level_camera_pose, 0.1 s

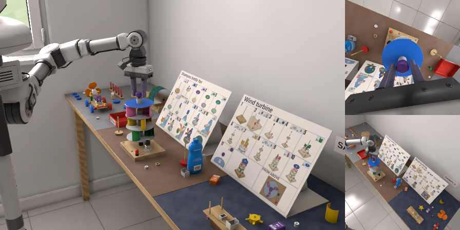R -138 446 1430, 0 100 0, -88 0 48, 36. Base. Camera 698, 0 35 94, 100 0 0
R466612608500600500412500548036 B500500500

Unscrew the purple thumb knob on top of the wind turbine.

R466612608500600500421500562025
